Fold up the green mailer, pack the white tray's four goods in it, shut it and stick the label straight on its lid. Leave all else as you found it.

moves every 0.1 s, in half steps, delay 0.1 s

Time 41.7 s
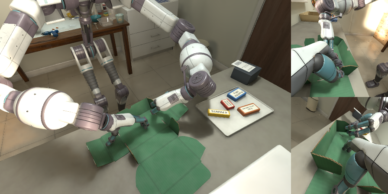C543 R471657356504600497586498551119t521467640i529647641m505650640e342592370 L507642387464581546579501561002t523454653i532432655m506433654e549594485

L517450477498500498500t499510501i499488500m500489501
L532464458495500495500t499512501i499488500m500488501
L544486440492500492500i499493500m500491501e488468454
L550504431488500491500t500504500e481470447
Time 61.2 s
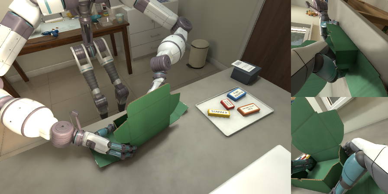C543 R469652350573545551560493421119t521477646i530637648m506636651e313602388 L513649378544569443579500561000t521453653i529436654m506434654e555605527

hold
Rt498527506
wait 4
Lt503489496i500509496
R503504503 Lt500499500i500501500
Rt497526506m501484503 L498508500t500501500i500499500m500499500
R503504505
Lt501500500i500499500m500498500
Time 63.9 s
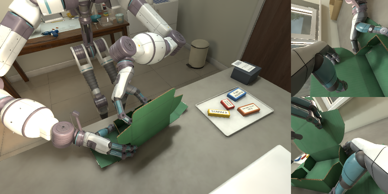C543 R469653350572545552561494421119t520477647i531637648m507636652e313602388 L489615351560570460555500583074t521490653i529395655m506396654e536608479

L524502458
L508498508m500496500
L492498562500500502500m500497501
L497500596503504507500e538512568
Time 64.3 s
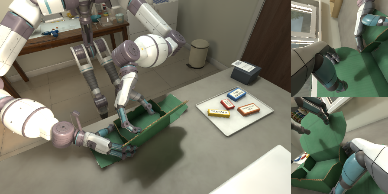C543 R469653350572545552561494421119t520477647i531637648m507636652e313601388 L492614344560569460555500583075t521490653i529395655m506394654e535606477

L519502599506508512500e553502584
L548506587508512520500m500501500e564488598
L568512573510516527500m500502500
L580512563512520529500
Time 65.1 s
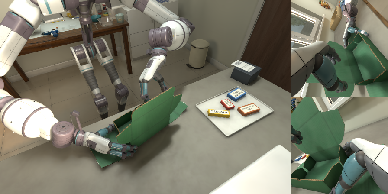C543 R469653350572545552561494421119t520476647i531637648m507636652e313602388 L509618376530586459569509571075t521490653i529395655m506394655e556600514

L573522551507518534500
L566528546504516536500
Rt496525505 L559532540502512535500
L554534535502510537500
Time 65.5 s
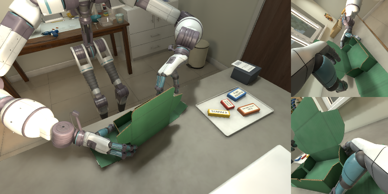C543 R469653350572545552561494421119t520477647i531637648m507636652e313602388 L523622387504592461574523563075t521490653i529395655m506394655e561596530

L548540533500510537500
L546540531500510537500
L544542531500508535500
L545540529498508534500
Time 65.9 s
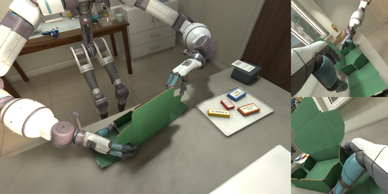C543 R469653350572546552561494421119t520477647i531637648m507636652e313602388 L532629394477590462570542557075t521490653i529395655m506394655e558602537

L541540528498508534500
L525526518499506522500
L509512506
hold
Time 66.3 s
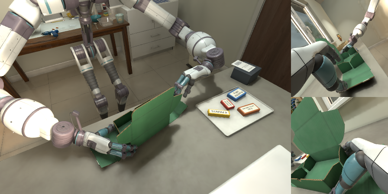C543 R469653350572546552561494421119t520477647i531637648m507636652e313602388 L539636399456581462562558553075t521490653i529395655m506394655e553609537

hold
Rt496524505m499482502 L500500500
hold
hold
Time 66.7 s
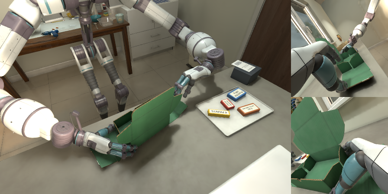C543 R469653350572545552561494421119t520477647i531637648m507636652e313602388 L539636399456582462562558553075t521490653i529395655m506394655e553609537

L500500500
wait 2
L495524503
L490548506500498500500e490514508
L483560502e487518505
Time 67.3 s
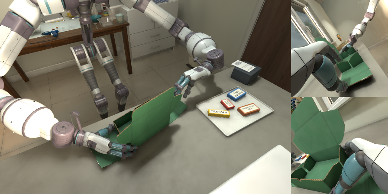C543 R469653350572545552561494421119t520477647i531637648m507636652e313602388 L538639400456582462562558553075t521490653i529395655m506394655e553609537

L480550496500498500500
L473532484
Rt497523505m499482503 L468514476
L463502473
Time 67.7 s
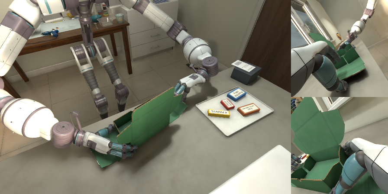C543 R469653350572545552561494421119t520477647i531637648m507636652e313602388 L534647398457582462561558554074t521489653i529395655m506394655e550613537

L463496473
L470482477
L478468481e507490489
L480456481t501500500
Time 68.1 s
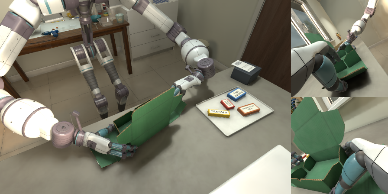C543 R469653350572545552561494421119t521477647i531637648m507636652e313602388 L527645393457582462562557554075t521490653i529395655m506394655e549615533

L478452481
L470450477
L465448472t500496501
L460454468
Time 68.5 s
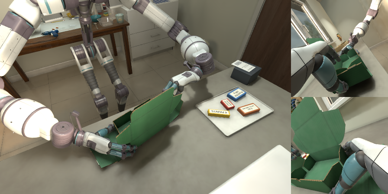C543 R469653350572545552561493421119t521477647i531637648m507636652e313602388 L522635389457582462562557554078t521493653i529395655m506394655e550612531

L457464466t500494501e503494470
L455474463e501496467
L455484463t500495500
L455492463
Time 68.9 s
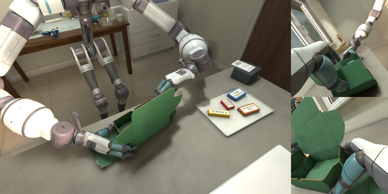C543 R469653350572545552561494421119t520477647i531637648m506636652e313602388 L514628382457582462562557554074t522489654i529395655m506394655e551610524

Rt496522505m499481503 L457500466t500498499
L464506469
L469510475t500502500
L472520477
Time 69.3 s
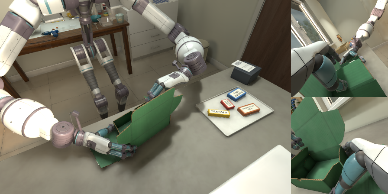C543 R469653350572546552561493421119t520477646i531637648m506636652e313602388 L506627375457582463562557554074t522489653i529395655m506394655e549611518

L472526479
L488510491t500496500e495506497
L512484509e509492514
L544472532t500502500e519486535
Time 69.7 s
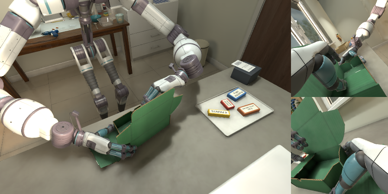C543 R469653350572545552561494421119t520477646i531637648m506636652e313602388 L502628373457582463562557554071t522486653i529395655m506394655e548612514

L564480551t500503500e519488551
L575502560497500503500t500504500e513494560
L577524560497500505500t500503500
L568546554497500505500
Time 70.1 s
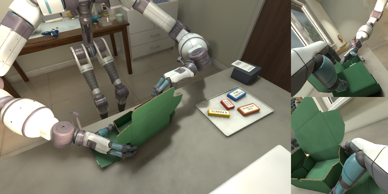C543 R469653350572546552561493421119t520477646i531637648m506636652e313602388 L515626383456581461561558553074t522489653i529395655m506394655e552609523

L555562545494500507500
L533572526494500507500
L512574509494500507500e474534506
L490550492494500507500
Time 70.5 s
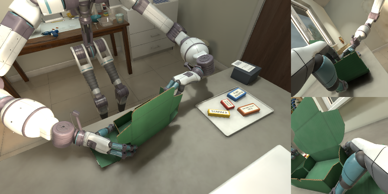C543 R469653350572546552561493421119t520477646i531637648m506636652e313602388 L524638390452577458558564551075t521490653i529395655m506394655e548615532

Rt495521505 L477520483494500509500
L475486482489500512500
L483466486484500517500
L485458486481500520500
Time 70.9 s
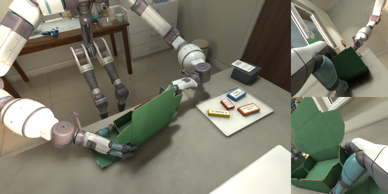C543 R469653350572545552561494421119t520476646i531637648m506636652e313602388 L520640387447570453553571546075t521490653i529395655m506394655e543621530

L481464485483500523500t500499500
L477470483483500523500e467530484
L475480482483500519500
L477486483486500515500
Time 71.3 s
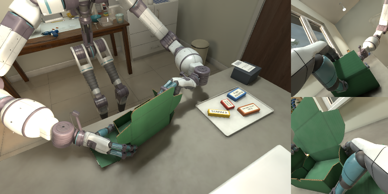C543 R469653350572545552561493421119t520476646i531637648m506636652e313602388 L516632384437555445541584536076t521490653i529395655m506394655e537627527

L481492483489500512500t500498500
L488496489494500509500
hold
Lt500497500
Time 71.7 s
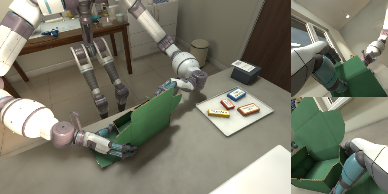C543 R469653350572545552561494421119t520476646i531637648m506636652e313602388 L513630381433547442535589531076t521491653i529395655m506394655e531631524

hold
Lm500502499
L500504500t500494500i500503499m500505499
L500506500i500503500m500505500
L500508500i500504500m500505500
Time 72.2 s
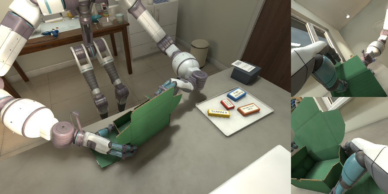C543 R469653350572545552561494421119t520476646i531637648m506636652e313602388 L513631381433547442535588531071t521489653i529397655m506398654e531631524

L500510500t500495500i500505500m500505500
L500512502m500505500
L502514502t501495500i500505500m500505500
L502514500i500505500m500505500
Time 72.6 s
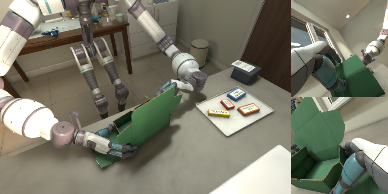C543 R469653350572545552561494421119t520476646i531637648m506636652e313602388 L513632382433547442535588531062t520485653i529402655m506404654e531632524

L500514500500500498500t501496500i500505500m500505500
L497512497504500493500t501496500i500505500m500505500
L495510495511500488500t500496500i501505500m500505500
L494510492516500483500t500496500i501505500m500505500e536470504
